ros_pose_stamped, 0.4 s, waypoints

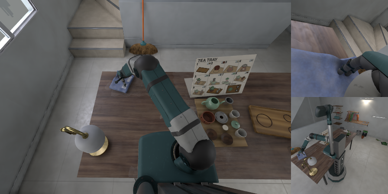R 637 365 25, -2 -1 -100, 86 51 -2, 96, tips 17 -8 122, 22 98 126, 5 109 125. Base. Head 0 60. Camera 6 173 848, 50 0 -87, 0 -100 0
pose: {position: {x: 0.6366, y: 0.3651, z: 0.0249}, orientation: {x: -0.494, y: -0.869, z: 0.007, w: 0.006}}
gripper: {position: 0.0959}
thumb: {thumb_x: 0.0172, thumb_y: -0.0078, thumb_z: 0.1221}
index: {index_x: 0.0221, index_y: 0.0977, index_z: 0.1260}
middle: {middle_x: 0.0047, middle_y: 0.1086, middle_z: 0.1249}
base: {forward: 0.0000, left: 0.0000, turn_left: 0.000}
head: {pan: 0.002, tilt: 1.047}

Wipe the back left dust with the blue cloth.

pose: {position: {x: 0.6317, y: 0.2547, z: 0.0216}, orientation: {x: -0.555, y: -0.832, z: 0.012, w: 0.009}}
gripper: {position: 0.0933}
thumb: {thumb_x: 0.0170, thumb_y: -0.0079, thumb_z: 0.1221}
index: {index_x: 0.0210, index_y: 0.0937, index_z: 0.1269}
middle: {middle_x: 0.0036, middle_y: 0.1069, middle_z: 0.1251}
